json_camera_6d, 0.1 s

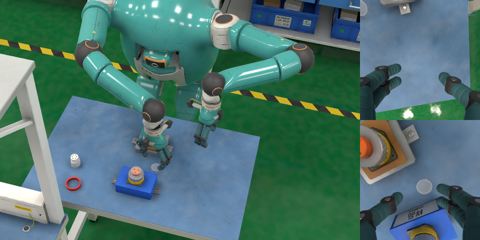R -87 128 1782, -4 67 74, 79 48 -39, 54, tips 0 -36 146, 12 35 147, -12 35 147. L 92 50 1785, -3 67 74, 50 -63 59, 60, tips 0 39 146, 12 -38 147, -12 -38 147. Base. Camera 2263, 4 -67 -74
{"right": {"position": [-0.087, 0.128, 1.782], "rotation": [0.612, -0.573, 0.545, 0.790, 0.476, -0.386], "gripper": 0.054, "thumb": [0.000, -0.036, 0.146], "index": [0.012, 0.035, 0.147], "middle": [-0.012, 0.035, 0.147]}, "left": {"position": [0.092, 0.050, 1.785], "rotation": [-0.866, -0.391, 0.312, 0.499, -0.631, 0.593], "gripper": 0.060, "thumb": [0.000, 0.039, 0.146], "index": [0.012, -0.038, 0.147], "middle": [-0.012, -0.038, 0.147]}, "base": [0.000, 0.000, 0.000]}

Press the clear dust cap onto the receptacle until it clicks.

{"right": {"position": [-0.082, 0.134, 1.783], "rotation": [0.611, -0.571, 0.548, 0.791, 0.472, -0.390], "gripper": 0.054, "thumb": [0.000, -0.037, 0.146], "index": [0.012, 0.035, 0.147], "middle": [-0.012, 0.035, 0.147]}, "left": {"position": [0.098, 0.052, 1.785], "rotation": [-0.866, -0.388, 0.314, 0.499, -0.632, 0.593], "gripper": 0.060, "thumb": [0.000, 0.039, 0.146], "index": [0.012, -0.039, 0.147], "middle": [-0.012, -0.038, 0.147]}, "base": [0.000, 0.000, 0.000]}
